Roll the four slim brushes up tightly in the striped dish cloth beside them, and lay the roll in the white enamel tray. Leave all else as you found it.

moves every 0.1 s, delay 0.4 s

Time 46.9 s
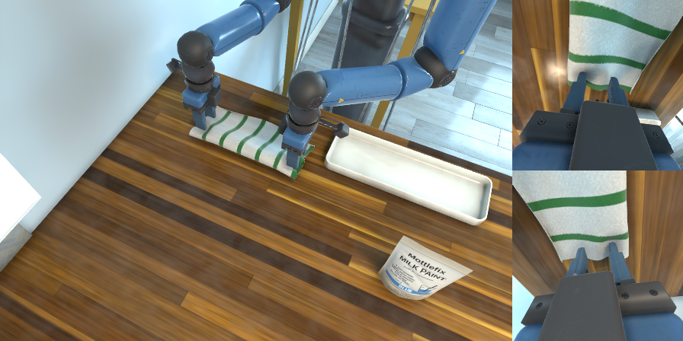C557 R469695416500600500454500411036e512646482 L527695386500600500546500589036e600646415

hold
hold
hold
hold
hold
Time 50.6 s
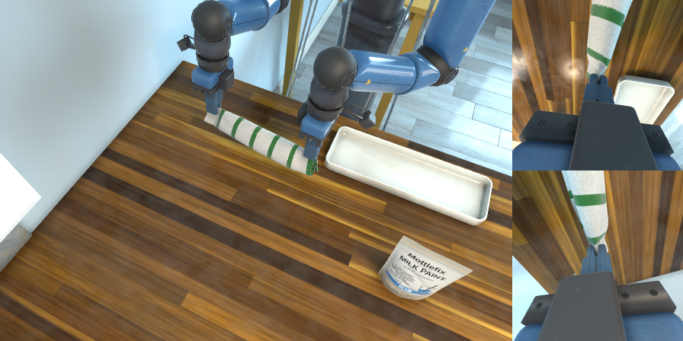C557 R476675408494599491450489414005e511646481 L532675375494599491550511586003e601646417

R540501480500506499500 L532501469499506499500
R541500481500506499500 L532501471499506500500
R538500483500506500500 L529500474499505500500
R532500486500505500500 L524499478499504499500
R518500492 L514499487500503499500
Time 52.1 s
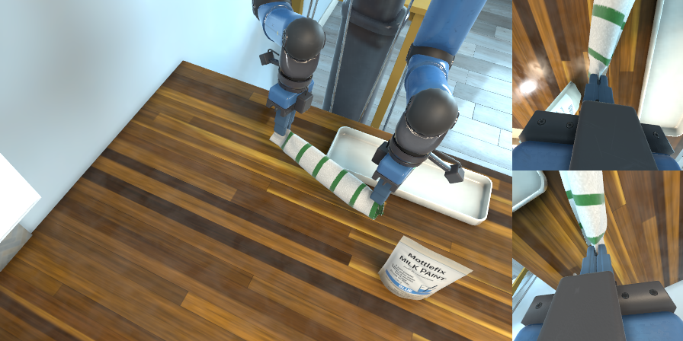C557 R516673390488599487434483426005e511645470 L564673346488599487566517573003e599645422

hold
R500499500500500500500
R500499500
B499502502
B494507508
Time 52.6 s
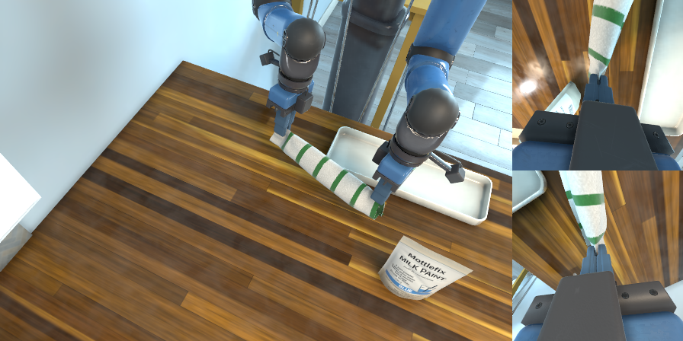C557 R516673390488598487434483427005e511645471 L564673346488599488566517573003e599645422

B486513516
B479520524
B474525530
B472528534
B471528535
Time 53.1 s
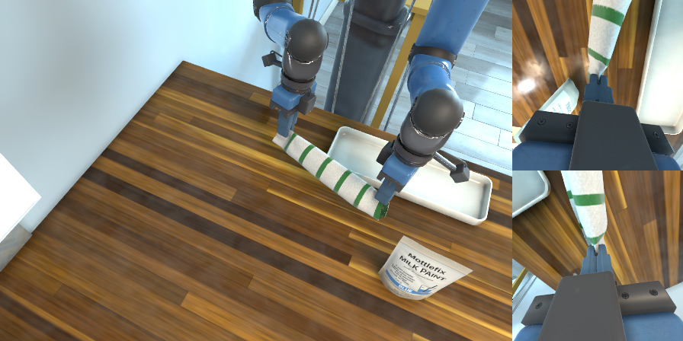C557 R519673389489599487435483426005e513645470 L568673346489599487565517574003e601645422

B473526532
B478521527
B484516521
B491509512
hold
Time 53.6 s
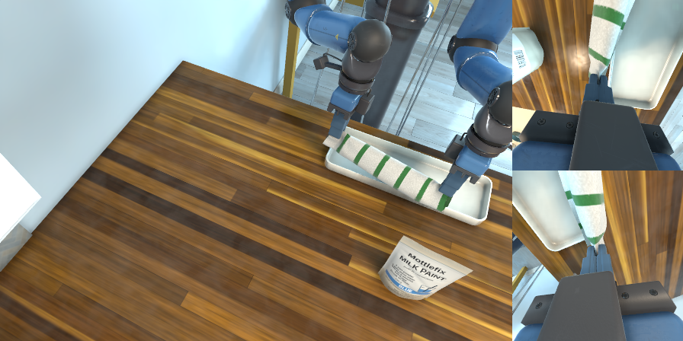C557 R550673388490598486445482418005e531645467 L604673352489598486555517582003e625645430

hold
hold
R499500500
hold
hold
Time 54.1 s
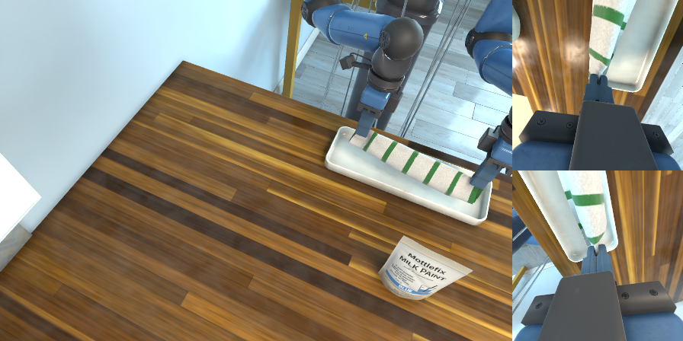C557 R562673389491598485449482416005e542645467 L618673355490598485551517584003e637645436

hold
hold
hold
hold
hold
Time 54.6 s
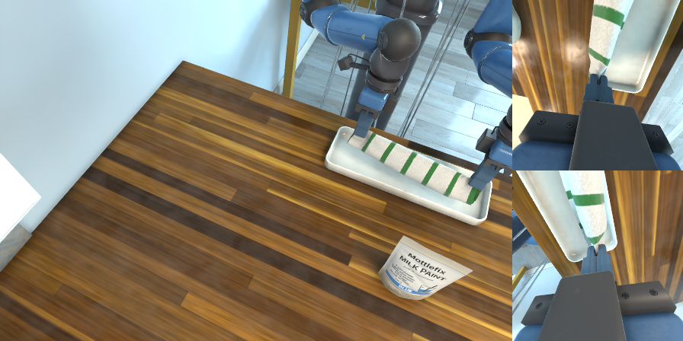C557 R562673389491598485449483416005e541645467 L617673355491599486551517584003e637645436

hold
hold
R498509493504495498500 L503509503503495498500
R496520487507491496500 L505520505507491496500
R496524491509494495500 L504524504509494495500
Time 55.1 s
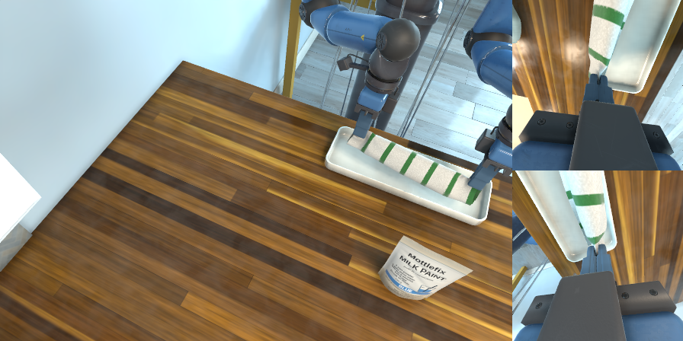C557 R561673389491598485449483416005e541645467 L617673355491599486551517584003e637645436

R499523498509498495500 L503523503509497495500
R502519505506499497500 L504519506507499496500
R505514509 L505514510
R506511512501500499500 L506511513
R506510514 L506510514
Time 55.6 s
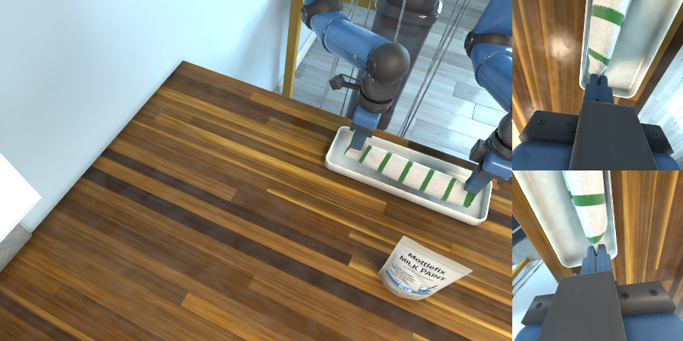C557 R560681385498600496456495410005e542645463 L619681357497600495544505590003e637645435

R506510514500500500500 L506509513
R506509512 L506509512
R504509509 L504510509
R503509506 L503510506
R502510505 L503509504
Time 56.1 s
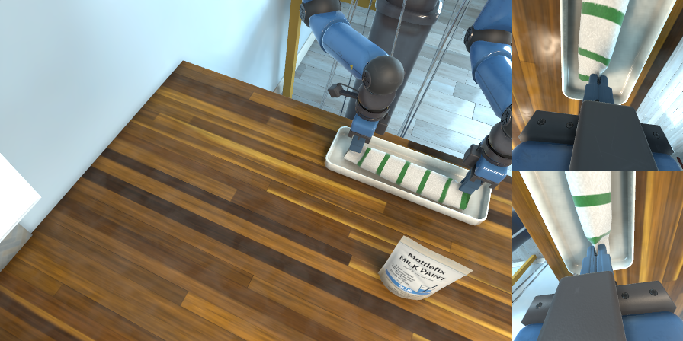C557 R563689391500600500456500410005e541645465 L622689362500600500544500590003e638645438

R502509504 L502509504
R501505502
hold
L500500500
hold
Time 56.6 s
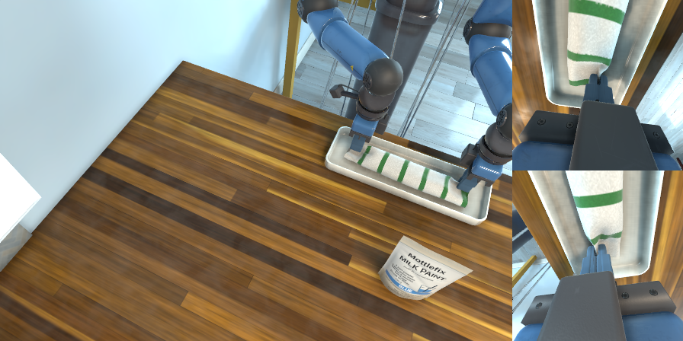C557 R565694395500600500456500410005e540646470 L624694366500600500544500590003e639644444

hold
hold
R500500500500500500515 L500499500500500500517
hold
hold
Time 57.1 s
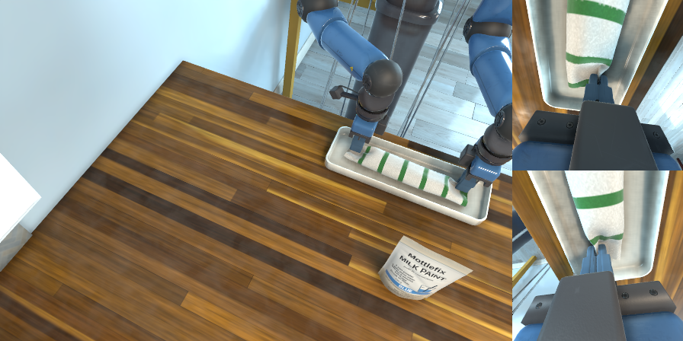C557 R565695395500600500456500410005e540646471 L624695367500600500544500590003e639644445

R500499500
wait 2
L500499500
hold
R500499500 L500499500
R500498500 L500498500
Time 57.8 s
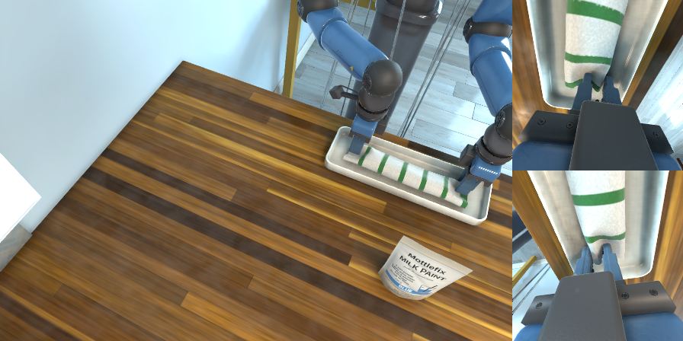C557 R565695395500600500456500410020e540646471 L624695367500600500544500590020e639644445

R500497500 L500497500
R500494500 L500494500
R501488501 L500488501
R501481501 L501481501
R501476501497500501500 L501476501497500501500
R501472502492500504500 L501472502493500504500
R500472502489500506500 L501472502490500505500
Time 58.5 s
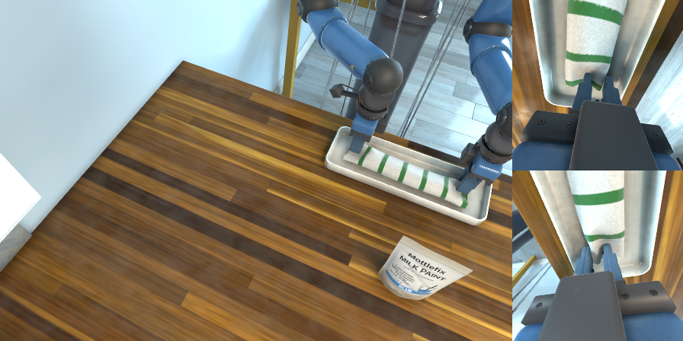C557 R565693395500600500456500410020e540646470 L624693367500600500544500590020e639644445

R500475503489500506500 L501475502488500505500
R500482502491500504500 L500482502490500505500
R500492500 L500492501
R500499499
hold
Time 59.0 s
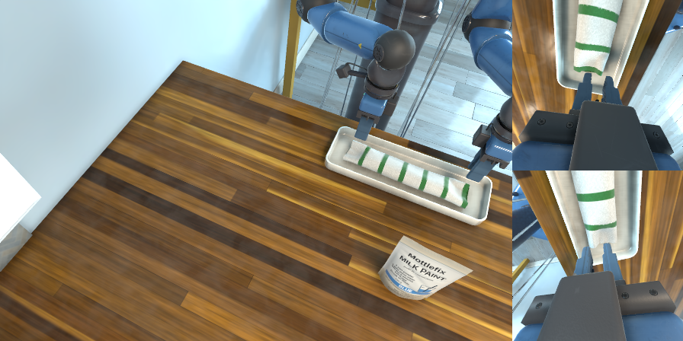C557 R565680396495599489456488411020e539646473 L624680367495599490544511589020e639643449

hold
hold
L500499501
hold
hold
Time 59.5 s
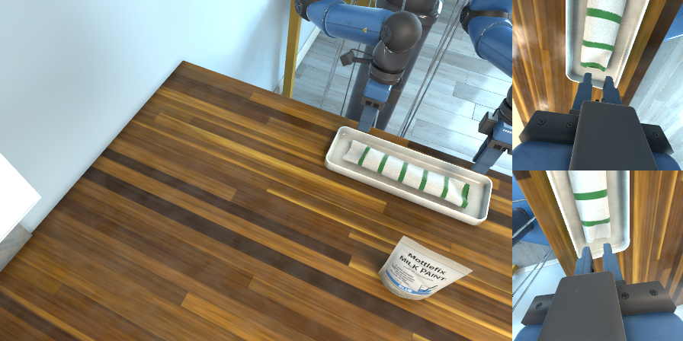C557 R566675396491598482457480412020e539646475 L624675368491598481543521588020e638642454

hold
hold
hold
hold
hold
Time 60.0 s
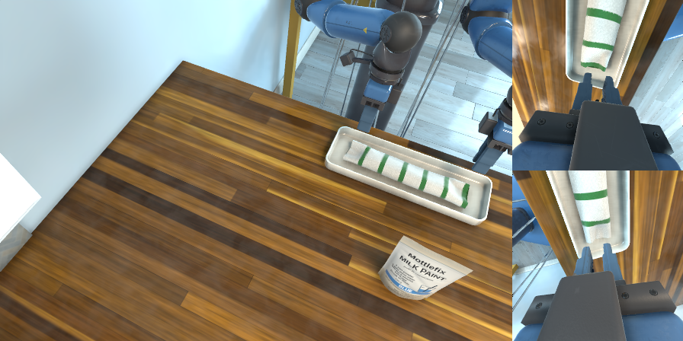C557 R566675396491598482457480412020e539646475 L624675368491598481543521588020e638642454

hold
hold
hold
hold
hold
